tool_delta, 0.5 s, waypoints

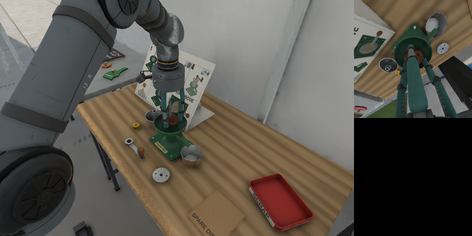R -29 442 547, 0 100 1, 63 1 -78, 56. Base. Camera 573, -1 63 78, 100 1 0

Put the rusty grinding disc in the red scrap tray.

R500500500500500500490 B500500500
